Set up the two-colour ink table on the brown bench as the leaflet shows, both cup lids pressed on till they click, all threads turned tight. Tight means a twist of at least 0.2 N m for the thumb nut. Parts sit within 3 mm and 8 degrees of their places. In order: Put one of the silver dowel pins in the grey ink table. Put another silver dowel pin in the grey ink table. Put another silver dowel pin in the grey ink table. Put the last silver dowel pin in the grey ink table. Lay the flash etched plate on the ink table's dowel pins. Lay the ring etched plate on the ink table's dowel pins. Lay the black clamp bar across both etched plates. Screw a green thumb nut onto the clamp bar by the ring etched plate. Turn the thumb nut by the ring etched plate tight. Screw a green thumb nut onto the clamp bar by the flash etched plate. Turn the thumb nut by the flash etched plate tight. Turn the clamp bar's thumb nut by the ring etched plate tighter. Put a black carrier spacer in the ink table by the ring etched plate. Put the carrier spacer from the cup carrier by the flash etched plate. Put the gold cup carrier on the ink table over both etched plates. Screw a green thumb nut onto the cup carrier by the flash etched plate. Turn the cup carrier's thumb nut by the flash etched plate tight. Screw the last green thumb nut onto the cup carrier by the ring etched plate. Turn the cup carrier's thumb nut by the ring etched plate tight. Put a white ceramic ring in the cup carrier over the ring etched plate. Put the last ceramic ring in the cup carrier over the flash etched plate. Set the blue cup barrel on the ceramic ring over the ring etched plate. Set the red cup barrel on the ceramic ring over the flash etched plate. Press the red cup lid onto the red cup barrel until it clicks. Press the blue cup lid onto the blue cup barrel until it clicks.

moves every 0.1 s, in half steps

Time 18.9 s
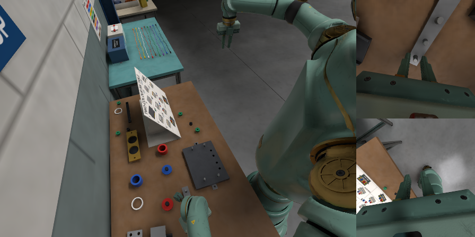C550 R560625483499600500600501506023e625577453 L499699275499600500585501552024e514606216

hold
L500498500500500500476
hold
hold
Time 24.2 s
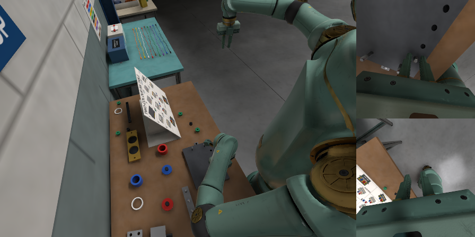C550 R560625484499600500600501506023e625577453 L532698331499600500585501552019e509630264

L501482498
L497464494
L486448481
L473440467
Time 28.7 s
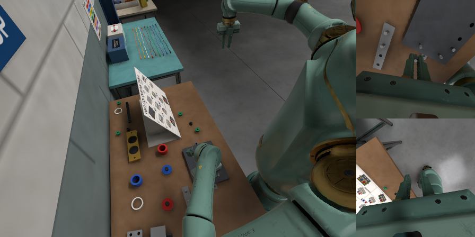C550 R559625483499600500600501506023e625577453 L514683314499600500585501552008e503616241

L553512582
L554514580
L552516579
L546520569
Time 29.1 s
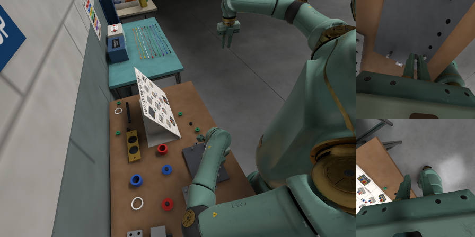C550 R560625484499600500600501506023e625577453 L524687329499600499585501552008e504623262

L538522555
L525524537
L513522518
L505514507
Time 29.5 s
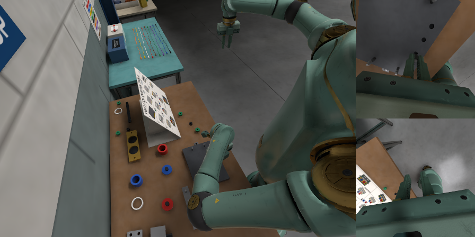C550 R560625484499600500600501506023e625577453 L530692338499600499585501552008e507628271

L502506501
hold
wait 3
L500500500
L498504499
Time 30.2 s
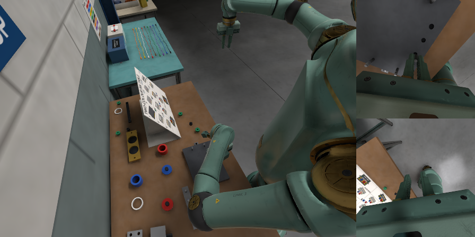C550 R560625484499600500600501506023e625577453 L530693339499600500585501552008e508628271

L498506499
L500508500
L500508500
L500508500
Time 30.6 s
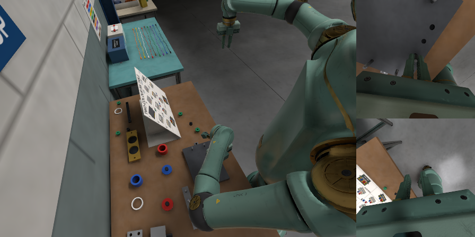C550 R560625484499600500600501506023e625577453 L530694339499600500585501552008e508629271

L500508500
L501510498
L501512498
L500496500
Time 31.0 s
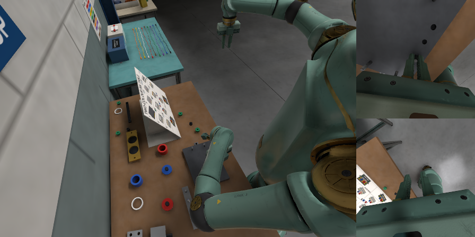C550 R560625483499600500600501506023e625577453 L530697338499600500585501552008e509630271

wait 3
L500500500
hold
hold
L500502500
L500504500
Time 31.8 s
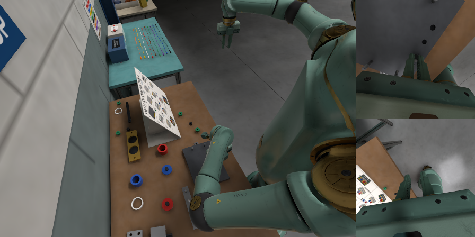C550 R560625483499600500600501506023e625577453 L530695339499600500585501552008e508629271

hold
hold
hold
L500502500
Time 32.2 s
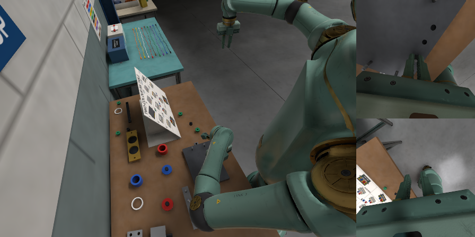C550 R560625483499600500600501506023e625577453 L530696338499600500585501552008e509629271

hold
L500502500
L500504500
L500504500
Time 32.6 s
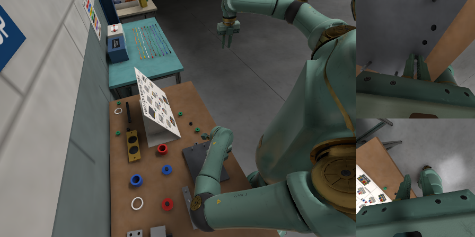C550 R560625483499600500600501506023e625577453 L530697338499600500585501552008e509630271

L501504498
hold
L501504498
L500504500498500499500
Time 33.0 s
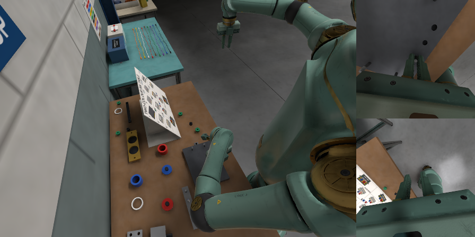C550 R560625484499600500600501506023e625577453 L530698338499600500585501552008e509630271

L500504500
hold
L500506500
L501506498
L501504498
hold
L501502498
L500500500
hold
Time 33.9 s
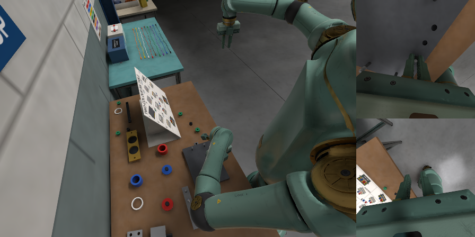C550 R560625484499600500600501506023e625577453 L530698338500600499585501552008e509630271

hold
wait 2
L501500498500500500515
hold
hold
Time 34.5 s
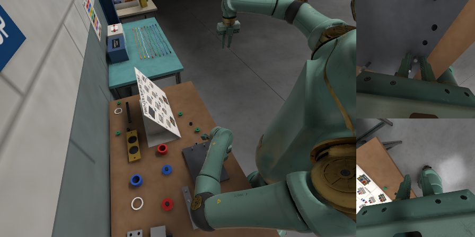C550 R560625484499600500600501506023e625577453 L530698338500600499585501552023e509630271

hold
L500498500
L500492500
L498482499
L491466491
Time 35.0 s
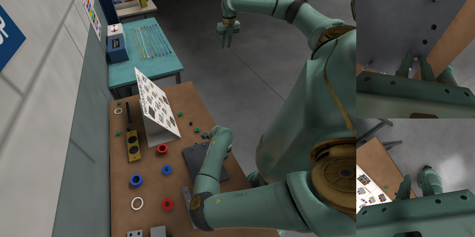C550 R560625484499600500600501506023e625577453 L529695338500600499585501552023e508629271

L482452479
L465456460
L447472439
L438488426
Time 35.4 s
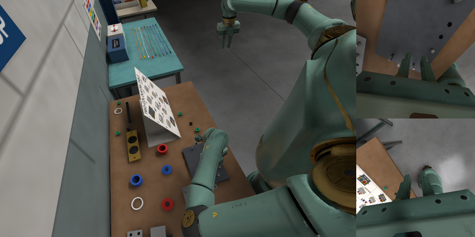C550 R560625484499600500600501506023e625577453 L522687330499600499585501552023e503623261

L437498424
L436504425
L434504425
L436504425
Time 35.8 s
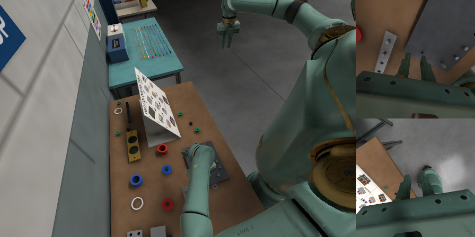C550 R560625484499600500600501506023e625577453 L508687313500600499585501552023e503617244

L437506424
L444510432
L452514443
L465518460
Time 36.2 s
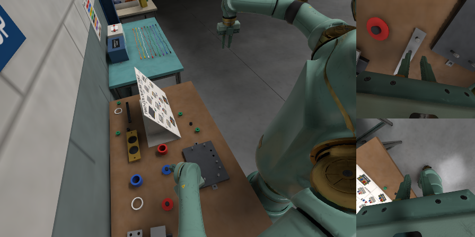C550 R560625483499600500600501506023e625577453 L495690298500600499585501552023e505612232

L481520476
L492512489
hold
hold
hold
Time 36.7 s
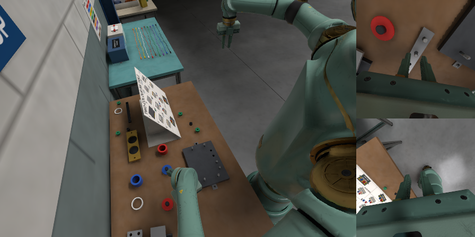C550 R560625484499600500600501506023e625577453 L493692295500600499585501552023e506611230

hold
L503510499502500501500
L504520500
L504528500
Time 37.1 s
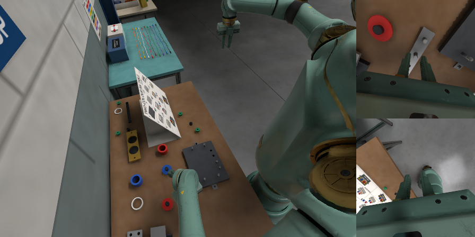C550 R560625483499600500600501506023e625577453 L493695296499600500585501552023e507613230

L502528501
L500518500
hold
hold
hold
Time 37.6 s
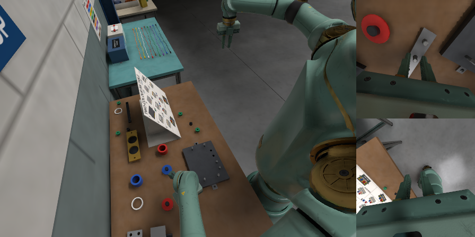C550 R560625483499600500600501506023e625577453 L493698296499600500585501552023e507615231

hold
L501500498500500500476
hold
hold
L500498500
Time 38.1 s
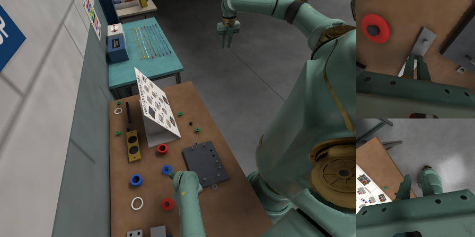C550 R559625483499600500600501506023e625577453 L493699295499600500585501552008e507615231

L500496500
L500482500
L502466501
L505446507
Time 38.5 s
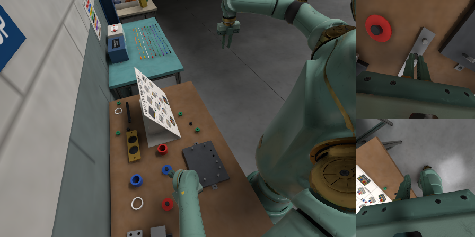C550 R559625484499600500600501506023e625577453 L493696295499600500585501552008e507613230

L511434518
L526438540
L539450561
L548476575
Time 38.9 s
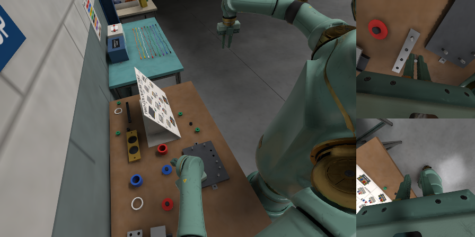C550 R560625483499600500600501506023e625577453 L498683302499600500585501552008e503610234

L551498581
L553510582
L554512580
L554512580
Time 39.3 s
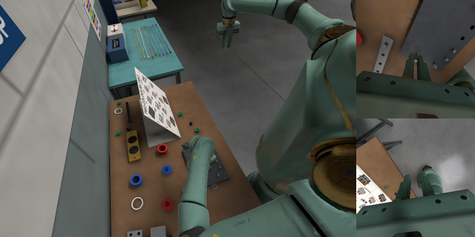C550 R559625484499600500600501506023e625577453 L510683321499600499585501552008e501617251

L554512580
L554514580
L550516578
L546520569
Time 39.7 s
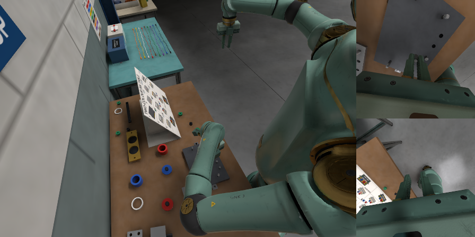C550 R560625484499600500600501506023e625577453 L521687339499600499585501552008e503623271

L538524555
L524526534
L512522516
L504512505
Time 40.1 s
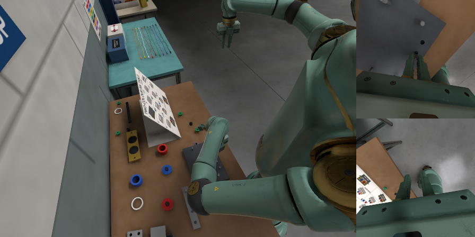C550 R560625484499600500600501506023e625577453 L527692348499600499585501552008e508627280

hold
L501500498
hold
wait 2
L500502500
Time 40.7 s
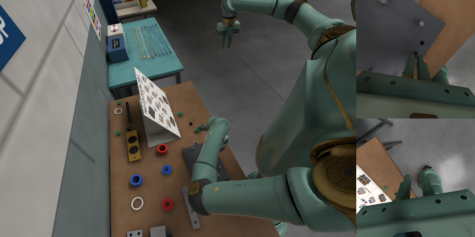C550 R560625484499600500600501506023e625577453 L527693348499600500585501552008e508627280

L500506500
L500508500
L500508500
L500508500
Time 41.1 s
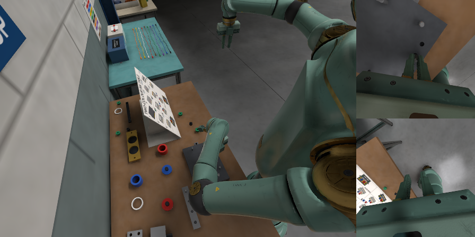C550 R560625484499600500600501506023e625577453 L527695348499600500585501552008e509628280

L500508500
L500508500
L501508498
L500512500
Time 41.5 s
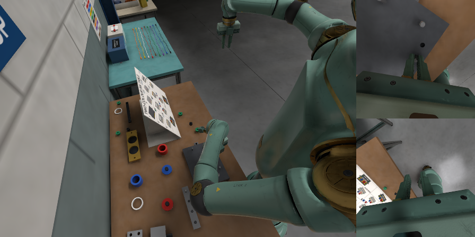C550 R560625484499600500600501506023e625577453 L527697348499600500585501552008e509629280

L500510500
L500506500
hold
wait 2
L500500500
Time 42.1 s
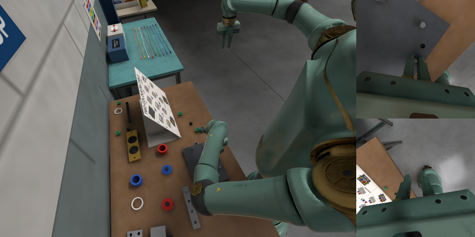C550 R560625484499600500600501506023e625577453 L527698348499600500585501552008e510629280

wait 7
L500500500500500500511
hold
hold
hold
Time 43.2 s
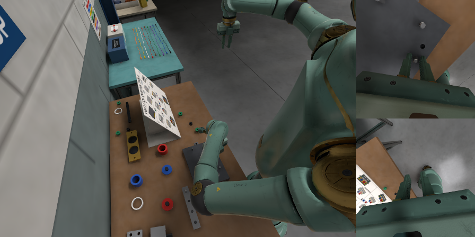C550 R560625484499600500600501506023e625577453 L527698348499600499585501552019e510629280

L501496498
L501484498
L494472494
L478464474
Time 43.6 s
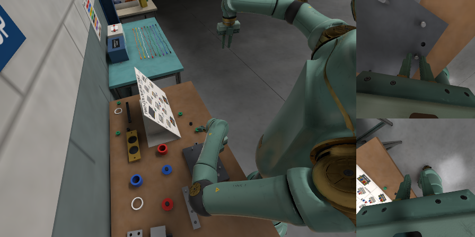C550 R560625484499600500600501506023e625577453 L526693347499600500585501552019e508628279

L458462452
L444476432
L432488421
L429496417
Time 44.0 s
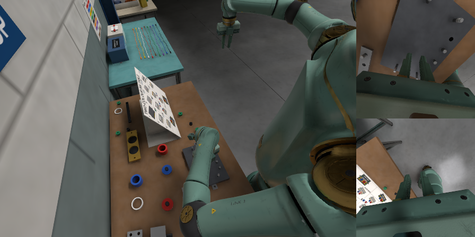C550 R559625483499600500600501506023e625577453 L513689332499600500585501552019e502622264

L429500417
L428500419
L430502420
L438506426
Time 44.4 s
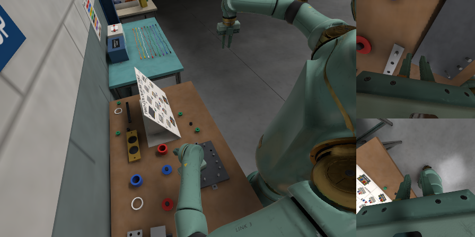C550 R560625484499600500600501506023e625577453 L499689316500600500585500552019e502616246

L446510436
L461514455
L478518474
L492512489
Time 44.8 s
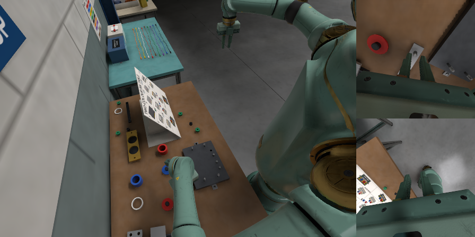C550 R560625483499600500600501506023e625577453 L490692306500600500585500552019e503614239

hold
hold
hold
L500502500500500500504
L500510500
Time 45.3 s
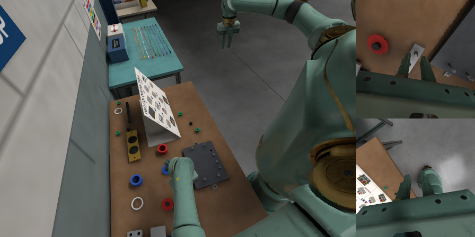C550 R560625484499600500600501506023e625577453 L490693306499600500585501552023e503614239

L503518499
L503526499
L500528500
L502518501
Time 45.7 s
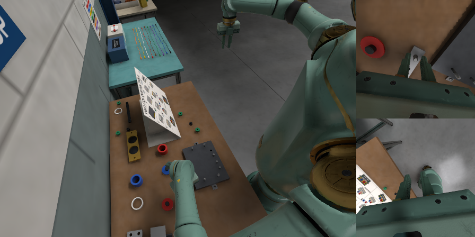C550 R560625483499600500600501506023e625577453 L490698306500600500585500552023e504617240

hold
hold
hold
L500498500500500500476
hold
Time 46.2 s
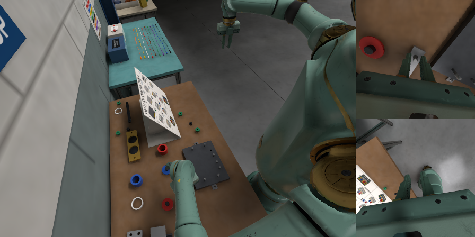C550 R560625484499600500600501506023e625577453 L490698306499600500585501552009e505617240

hold
hold
L501498498
L501490498
L502478501
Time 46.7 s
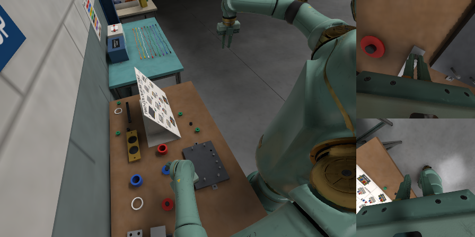C550 R559625484499600500600501506023e625577453 L491697306499600500585501552008e504617240

L506460510
L516446525
L536454550
L552470575
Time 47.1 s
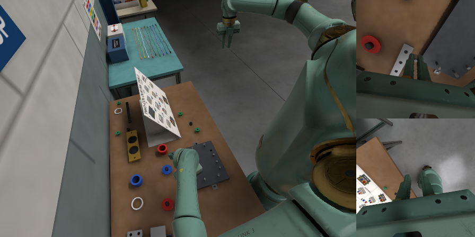C550 R560625483499600500600501506023e625577453 L496687314499600500585501552008e502615242

L558486585500500500500
L560496586
L561500587
L561502587
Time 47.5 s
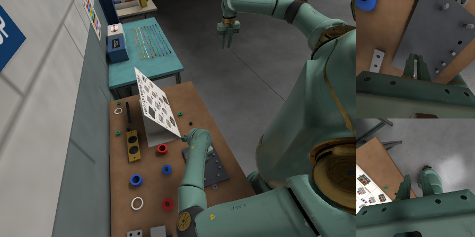C550 R559625483499600500600501506023e625577453 L509687333500600499585501552008e501619260

L561504587
L561504587
L554510576
L546516565
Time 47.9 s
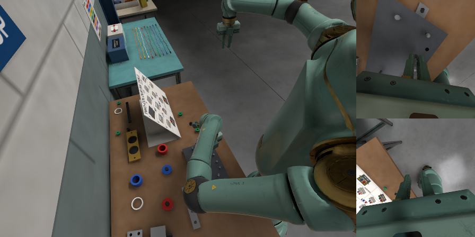C550 R560625484499600500600501506023e625577453 L522689351500600499585501552008e505623280

L531520543
L517522523
L505516507
hold
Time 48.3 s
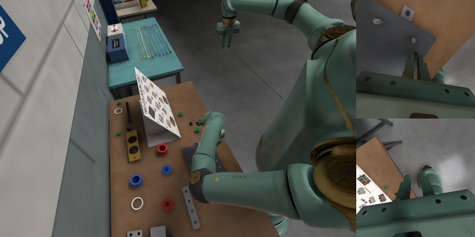C550 R560625484499600500600501506023e625577453 L525693356500600500585501552008e509626287

L501500498
hold
hold
L500502500
L500506500
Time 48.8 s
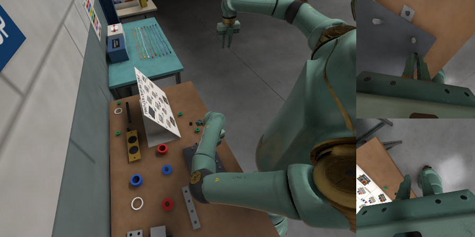C550 R560625484499600500600501506023e625577453 L525693356500600500585500552008e509626287

L502508501
L500508500
L501508498
L501508498
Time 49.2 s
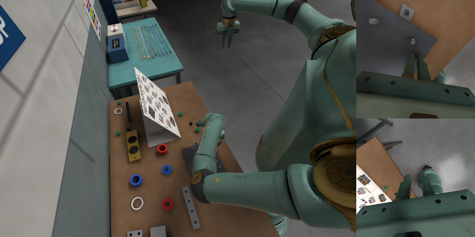C550 R560625484499600500600501506023e625577453 L525695356500600500585501552008e510627287

L500508500
L501510498
L501510498
L500510500
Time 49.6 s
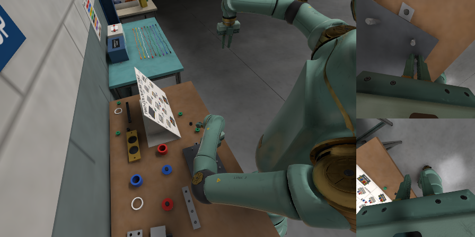C550 R560625484499600500600501506023e625577453 L525697356500600500585501552008e511628287

hold
L501500498
hold
hold
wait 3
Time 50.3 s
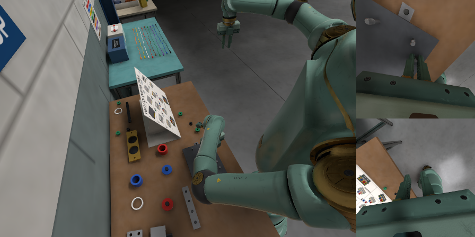C550 R560625484499600500600501506023e625577453 L525698356499600500585501552008e511628287

L500500500500500500511
hold
hold
hold
L501496498
